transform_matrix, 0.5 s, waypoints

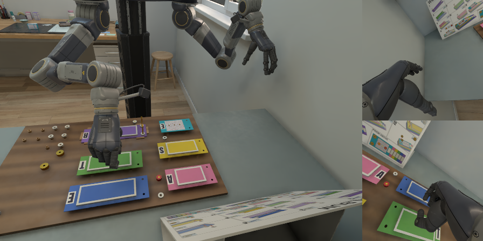R 620 -273 878, 0 3 -100, 94 -35 -1, 14, tips 18 26 106, 17 67 108, 6 44 74, -10 40 66, -22 39 60. L 495 337 1032, 4 1 -100, -99 -10 -4, 96, tips 15 12 123, 21 -106 124, 4 -106 125, -13 -107 122, -28 -104 102. Base. Camera 1000 -305 1311, -67 41 -62, 47 88 8
right matrix: 0.352 0.936 0.002 0.620 0.935 -0.352 0.030 -0.273 0.029 -0.009 -1.000 0.878; gripper: 0.014; thumb: 0.018 0.026 0.106; index: 0.017 0.067 0.108; middle: 0.006 0.044 0.074; ring: -0.010 0.040 0.066; little: -0.022 0.039 0.060
left matrix: 0.104 -0.994 0.039 0.495 -0.995 -0.104 0.010 0.337 -0.006 -0.039 -0.999 1.032; gripper: 0.096; thumb: 0.015 0.012 0.123; index: 0.021 -0.106 0.124; middle: 0.004 -0.106 0.125; ring: -0.013 -0.107 0.122; little: -0.028 -0.104 0.102
base: 0.000 0.000 0.000

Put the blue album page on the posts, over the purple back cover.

right matrix: 0.262 0.965 -0.003 0.677 0.965 -0.262 0.000 -0.315 -0.001 -0.003 -1.000 0.868; thumb: 0.018 0.026 0.107; middle: 0.007 0.044 0.073; ring: -0.010 0.040 0.065; little: -0.021 0.039 0.060
left matrix: 0.103 -0.994 0.038 0.495 -0.995 -0.103 0.009 0.337 -0.005 -0.038 -0.999 1.033
